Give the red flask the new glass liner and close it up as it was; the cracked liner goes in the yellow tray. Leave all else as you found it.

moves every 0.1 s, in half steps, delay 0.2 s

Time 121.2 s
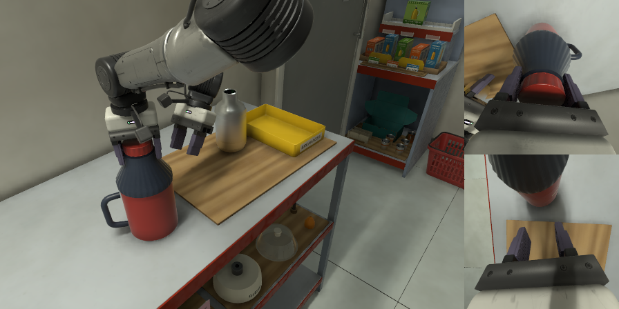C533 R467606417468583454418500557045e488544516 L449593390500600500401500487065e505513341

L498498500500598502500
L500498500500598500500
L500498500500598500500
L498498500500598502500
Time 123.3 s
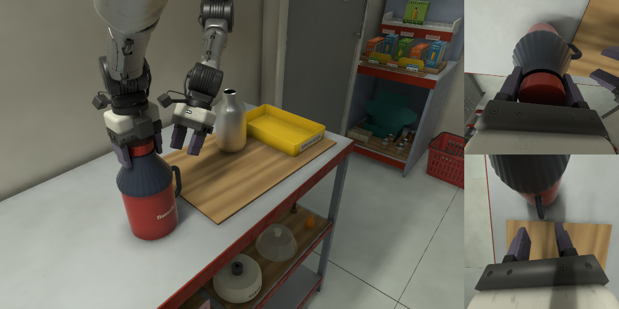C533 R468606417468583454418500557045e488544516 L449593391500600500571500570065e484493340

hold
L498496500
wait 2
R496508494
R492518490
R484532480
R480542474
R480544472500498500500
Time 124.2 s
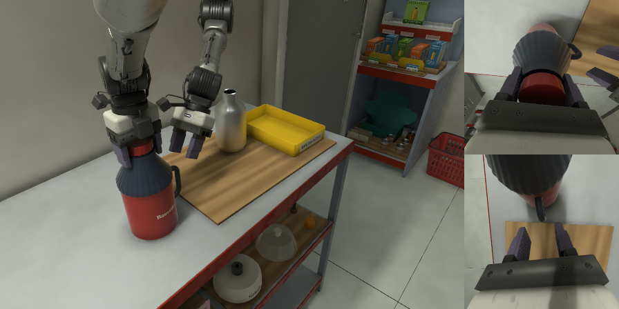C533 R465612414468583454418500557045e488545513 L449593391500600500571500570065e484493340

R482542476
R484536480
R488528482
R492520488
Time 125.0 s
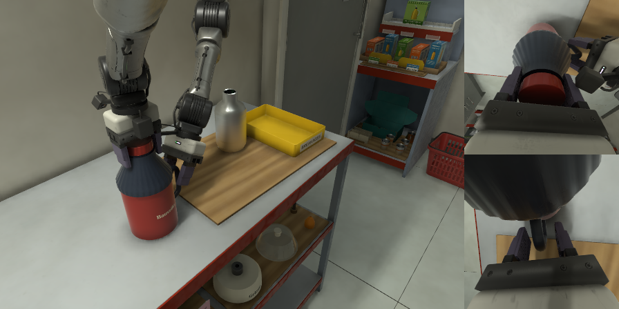C533 R461623407469583453417500556045e485544499 L449593391500600500571500570065e484493340

R500500502500500500460
R500500500500500500460
R500500500500500500460
R498500498500500500460
hold
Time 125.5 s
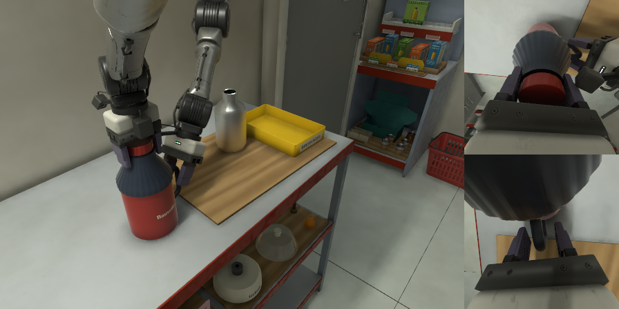C533 R461623407469583453417500556031e485544500 L449593391500600500571500570065e484493340

hold
R500500500
hold
L500496498500494500500
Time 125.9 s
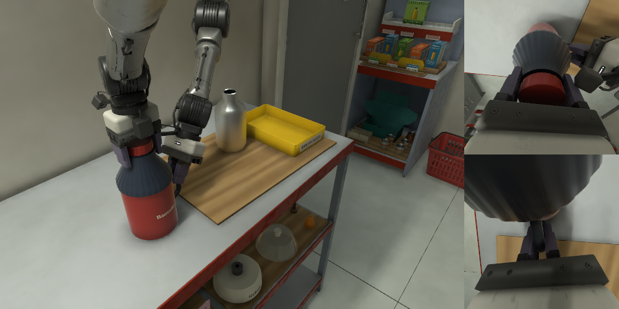C533 R460623407469583453417500556014e485544499 L449593391500600500571500570065e484493340

L500496498500484500500
L498496500500468500500
L496496500500454500500
L496496500502434502500
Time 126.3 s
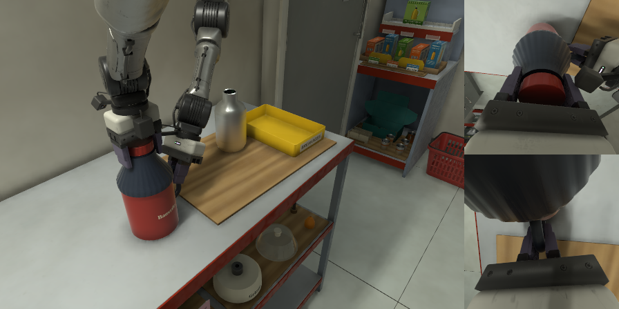C533 R460623408469583453416500555014e484544500 L450593390501600499564500577065e485493340

L498496500502416502500
L498496500500418502500
R502500500 L498496500500436502500
L498496500502462502500
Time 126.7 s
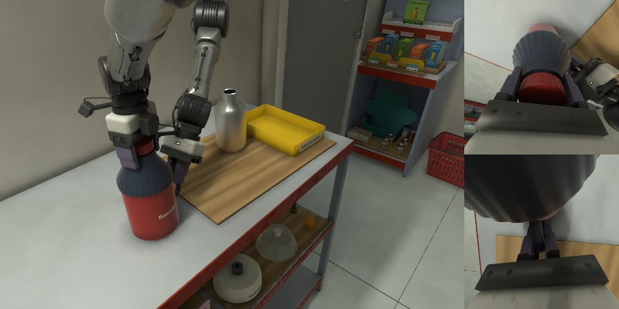C533 R460623407469583453417500556014e485544499 L450593391501600500516500599065e489498339

hold
L496496500500496500500
hold
hold
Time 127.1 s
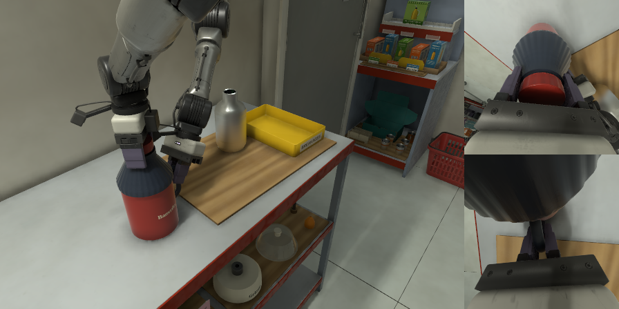C533 R460623407469583454417500556014e485544499 L450593390500600500500500600065e491499338

L498496498500478502500
L498496500500452502500
L498496500500426502500
L498496500500404502500
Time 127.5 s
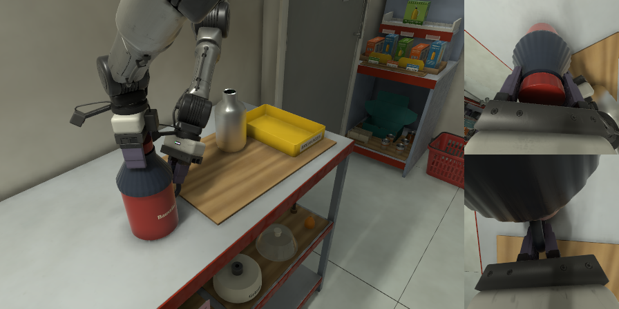C533 R460622407469583454417500556014e485544499 L449593391501600500488500599065e492501338

L498496498500394502500
L498496498500392502500
L498496498500394502500
L498496498500392502500
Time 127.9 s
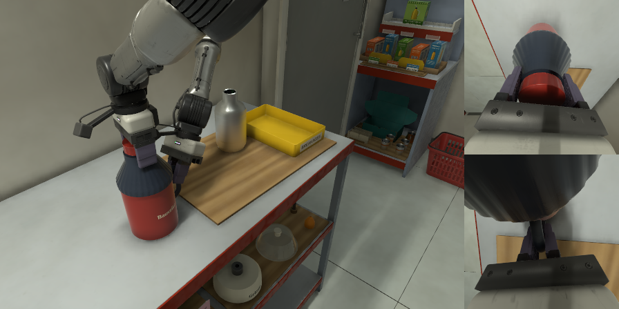C533 R460622407469583454417500556014e485544499 L449593391501600500426500567065e499507339

L500496498500392502500
L498496498500392502500
L498496500500394500500
R500500502498500500500 L498496500500394500500
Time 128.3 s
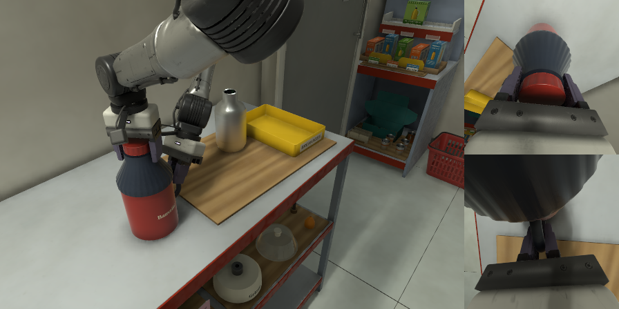C533 R461622407469583454417500556014e485544499 L450592390500600500401501484065e506513341

L498496500498392502500
L500496500498392502500
L498496498500392502500
L498496498500392502500
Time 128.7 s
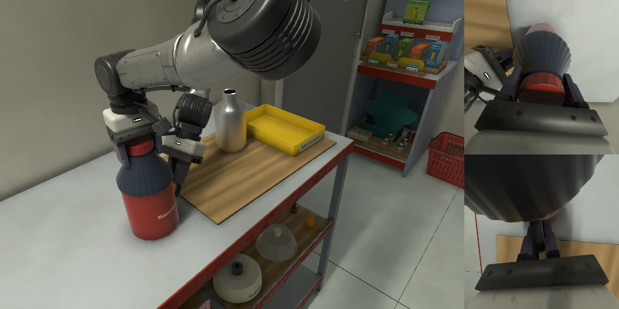C533 R461622407469583453417500556014e485544499 L449592391501600500435500424065e512520345

L498496498500394500500
L498496500498394500500
L500496500498392500500
L500496500500392502500
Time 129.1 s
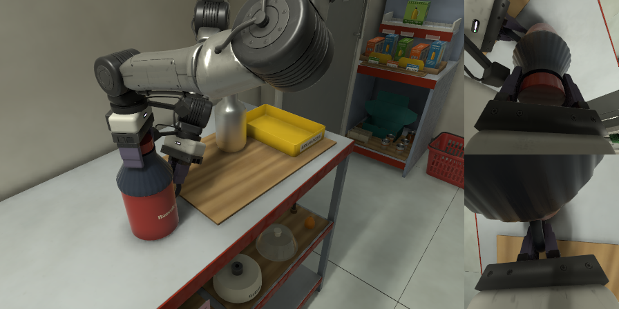C533 R461622407469583453417500556014e485544499 L449592390501600500510500400065e518526350

L500496500500392502500
L498496500500394500500
L498496500500394500500
L498496500500392500500e512514522
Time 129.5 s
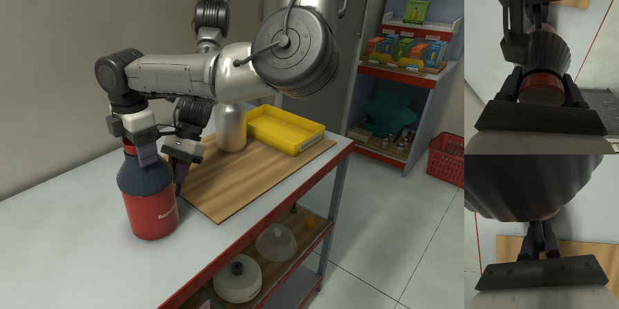C533 R461622407469583453417500556014e485544500 L449592391500600500584500446065e523532358

L500496500500392500500e500500502
L498494498500392500500e498498498
L498494498500392500500e504506510
L498496500500396500500
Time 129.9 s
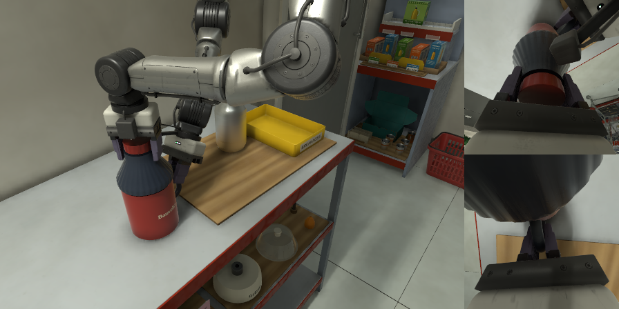C533 R461622407469583453417500556014e485544500 L449592390500600500597500524065e525534361

L498496500500416500500
L498496500500440500513
L498496498500468500500
L498496500500488502500
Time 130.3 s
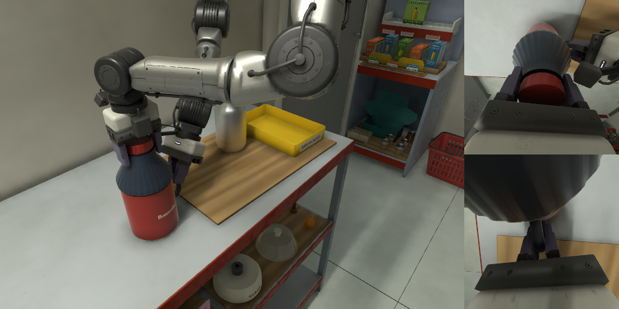C533 R461622407469583453417500556014e485544500 L449592391501600500565500576065e527538368

hold
L502502502500504500500
L502500500500524498500
L502500500500548498500
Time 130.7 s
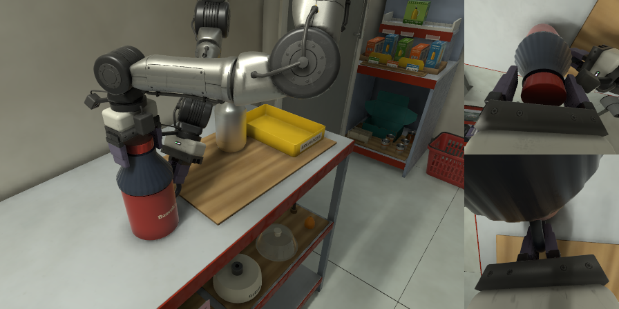C533 R461623408469583453417500556014e485544500 L449591390500600500560500580078e528538369

L500500500500574500500
L500500500500596500500
L500500500500606500500
L500500500502608500500
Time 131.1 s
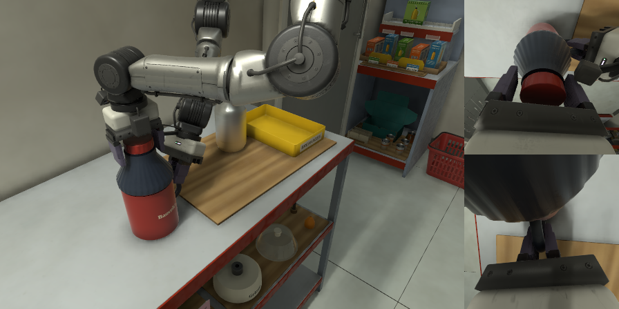C533 R461623408469583453417500556014e485544500 L449591390500600499592500538078e525534361

L500500500502606500500
L500500500500606500500
L500500500500606500500
L500500498500608500500
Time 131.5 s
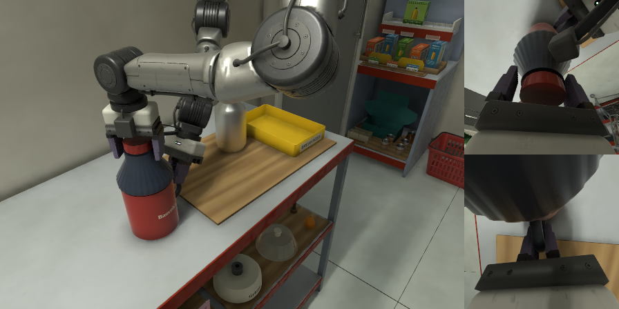C533 R461623408469583453417500556014e485544500 L449591391500600500595500470078e519528352

L500500500500608500500
L500500500500608500500
L498498500500606500500
L500498500500606500500
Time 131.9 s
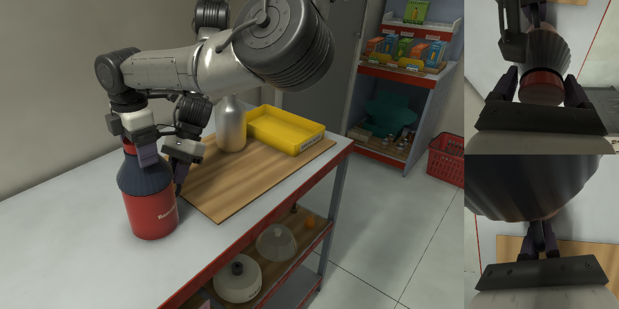C533 R461623408469583453417500556014e485544500 L449591391500600500544500410078e514521346

L500500500500608500500
L500500500500608500500
L498500500500606498500
L500498500500606498500
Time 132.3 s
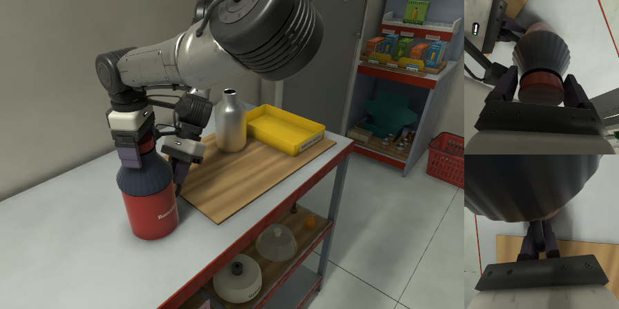C533 R461623408469583453417500556014e485544500 L449591391500600500457500410078e508515342

L500498500500606500500e466464487
L500500498500608500500
L498500500500608500500
L500500500502606500500
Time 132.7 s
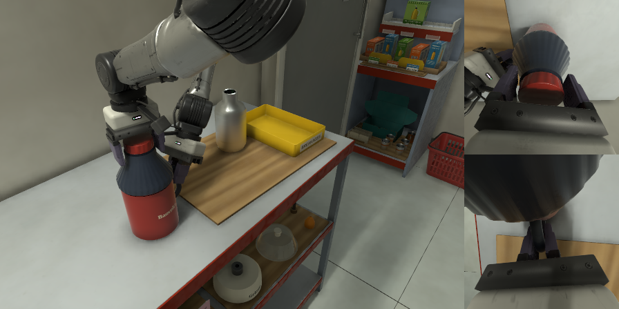C533 R461623407469583453417500556014e485544500 L449591390500600499405500468078e500508339

L500500500502606500500
L500500500500608500500
L500498500498608500500
L500498500500608500500
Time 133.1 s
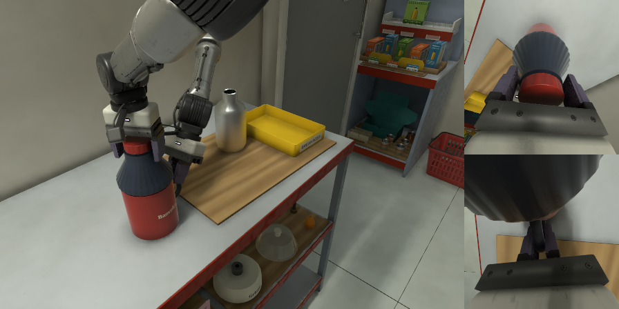C533 R461623407469583453417500556014e485544499 L449591390500600500407500537078e494501338

L498500500500606498500
L500500500500606498500
L500500500500608500500
L500500500500608500500
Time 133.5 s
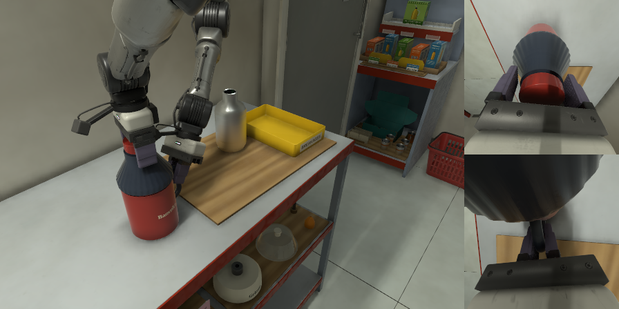C533 R461623407469583453417500556014e485544500 L449591391500600500471500596078e487495338

L498500500500606500500e462464513
L498498500500602500500
L500498498500584500500
L502500500500562500500
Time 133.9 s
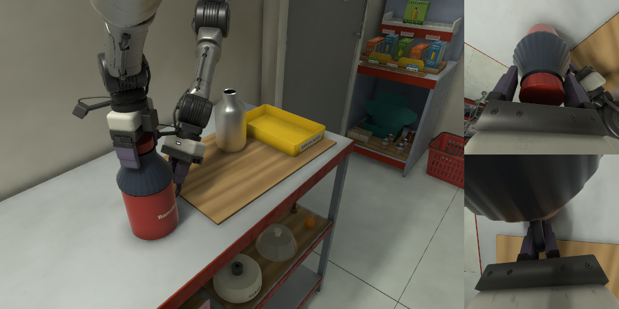C533 R461623407469583453417500556014e485544499 L449591390500600500540500592078e480488341

L500500500500534500500
hold
hold
L500500500500498500475
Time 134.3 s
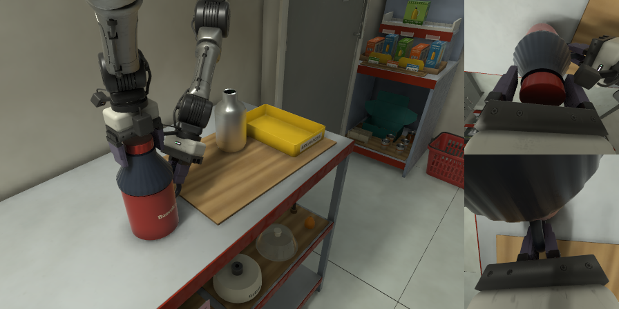C533 R461623407469583453417500556014e485544499 L449591390500600500572500570078e477485342

hold
hold
hold
hold
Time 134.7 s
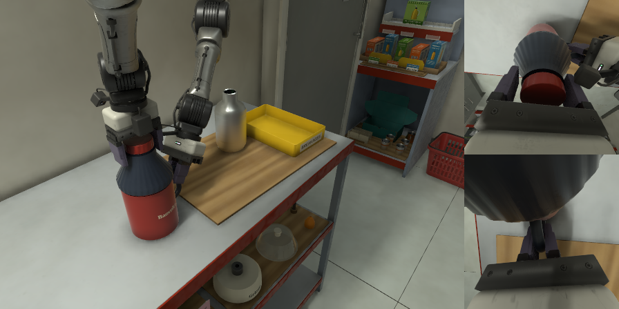C533 R461623407469583453417500556014e485544499 L449591391500600500571500570066e477485342

hold
R500500500
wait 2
L500500498500478500500
L500500498500452500500
L500500498500424500500
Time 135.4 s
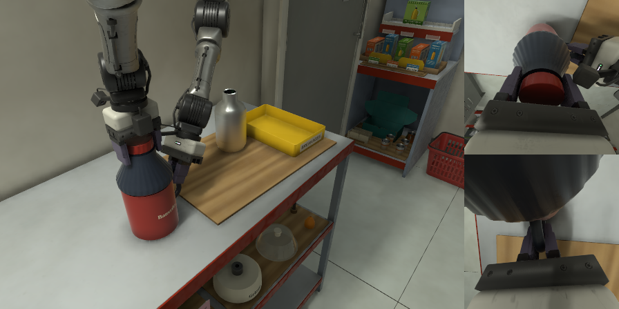C533 R461623407469583453417500556014e485544499 L449591391500600500567500574065e478486342

L498500498500404500500
L500500498500394500500
L500500498500392500500
L500500498500392500500
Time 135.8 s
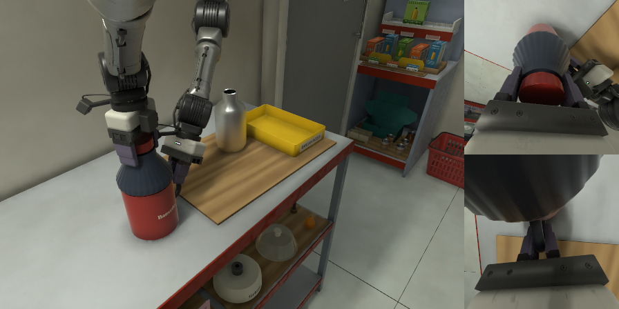C533 R461623407469583453417500556014e485544499 L449591391500600500517500598065e484492339

L498500500500394500500
L498500500500392500500e526526498
L500500500500392500500
L500500500500392500500
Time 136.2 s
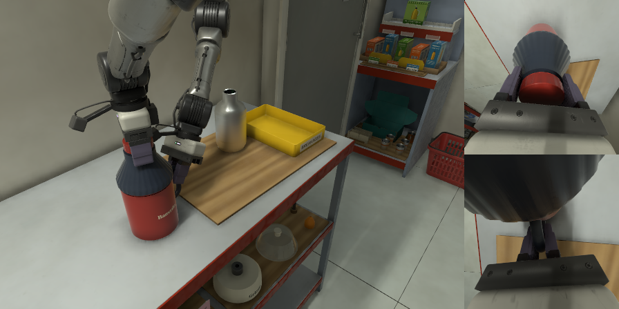C533 R461623407469583453417500556014e485544499 L449591390500600500441500581065e491498338

L500500500500394500500
L498500500502394500500
L498500500502392500500
L498500500500392500500
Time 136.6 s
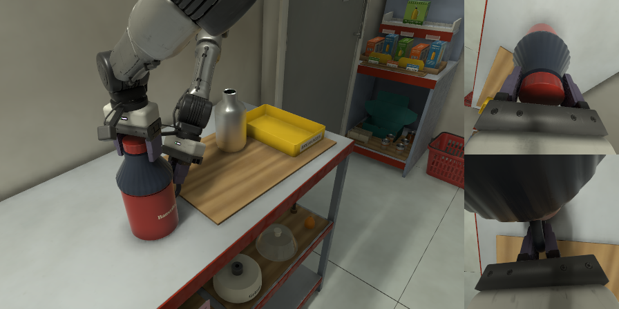C533 R460623407469583453417500556014e485544499 L449591390500600500400500504065e498505338

L498500500500392500500
L498500500500392500500
L498500500500392500500
L498500500500394500500
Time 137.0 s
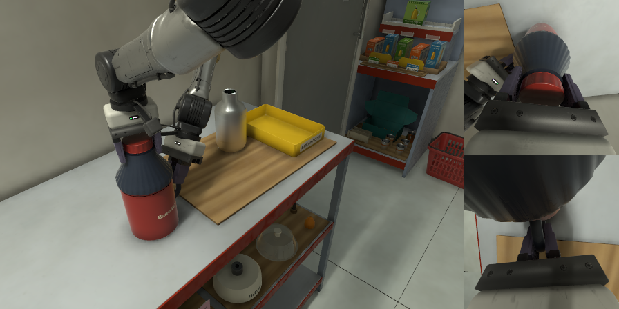C533 R460623407469583453417500556014e485544499 L449591390500600500422500438065e505512340

L498500500500394502500
L498500500500392502500e524526516
L498500500500392502500
L498498500500392500500
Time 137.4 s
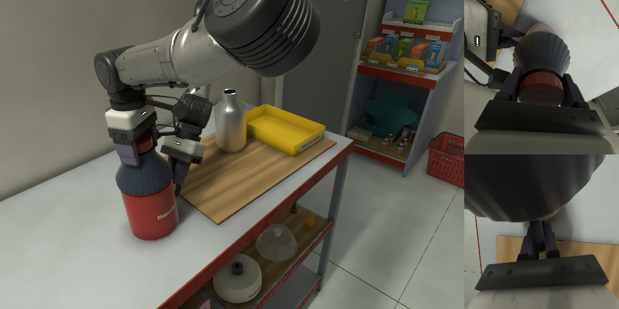C533 R460623407469583453417500556014e485544499 L450591390500600500500500400065e511518343

L498500500500392500500
L498498500500394500500
L498498500500394500500
L498498500500392500500
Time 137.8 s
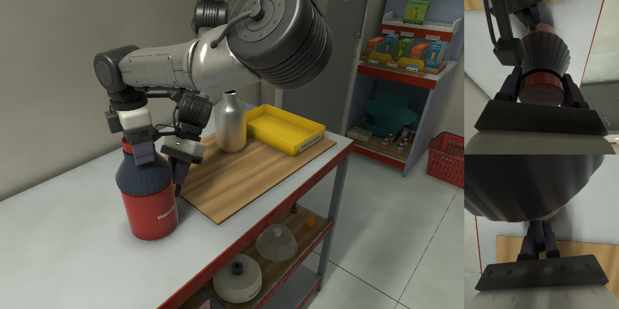C533 R460623407469583453417500556014e485544499 L450590391500600500565500424065e517524348

L498498500500392500500
L498498500500392500500
L498498500500394500500
L498498500500394500500
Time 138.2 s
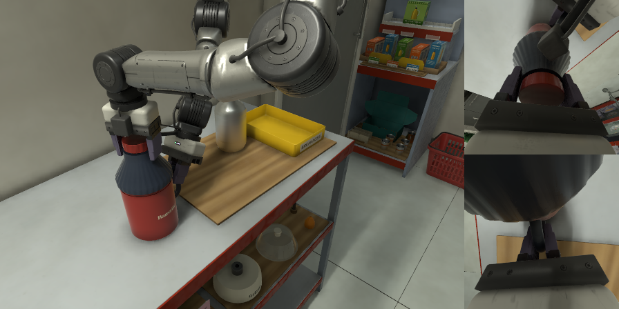C533 R460623407469583453417500556014e485544499 L449590391500600500600500504065e522531356

L500498500500398500500
L500496500500422500500
L500494500500448500500
L498494498500470500500
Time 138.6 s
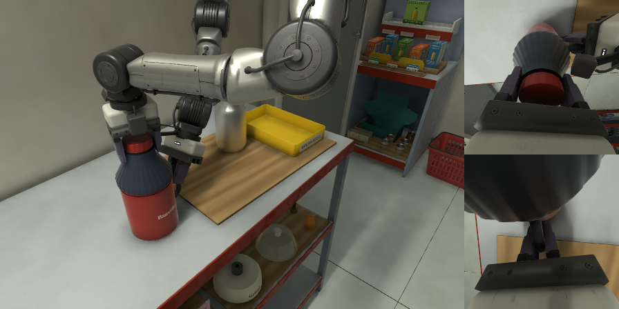C533 R461623407468582453417500556014e485544499 L449590391500600500573500568065e527536366

L498494500498482500500
L500496500498490500500
hold
hold
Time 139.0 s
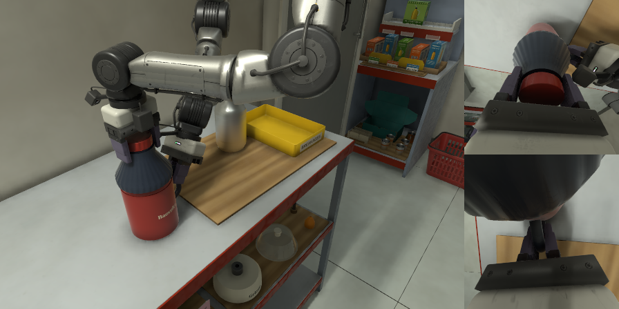C533 R461623407468582453417500556014e485544499 L449589390501600500561500580065e528538368

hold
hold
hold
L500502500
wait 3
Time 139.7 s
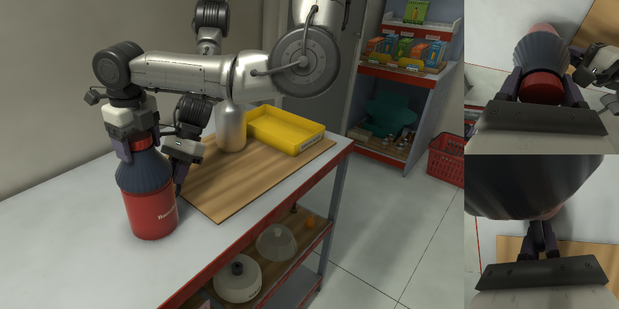C533 R461623407468582453417500556014e485544499 L449589390501600500561500579065e528538368

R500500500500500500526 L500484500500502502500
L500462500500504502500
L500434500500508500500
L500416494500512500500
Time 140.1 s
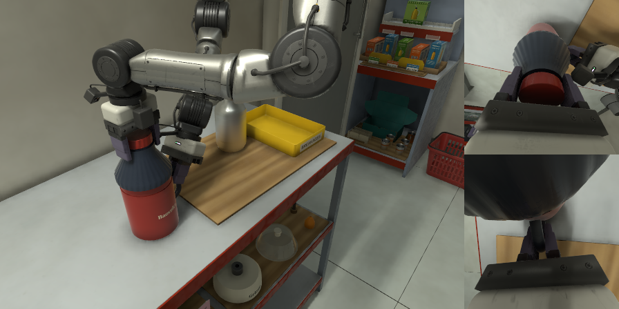C533 R461623407468582453417500556014e485544499 L449585391500600500562500579066e528537367

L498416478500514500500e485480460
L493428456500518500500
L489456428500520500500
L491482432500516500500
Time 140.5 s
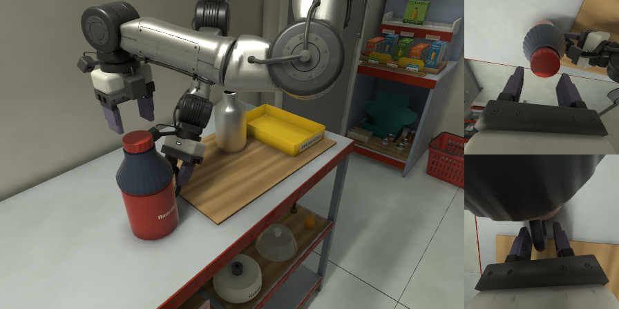C533 R461623407468582453417500556040e485544499 L449568386499600500570501571053e526533359

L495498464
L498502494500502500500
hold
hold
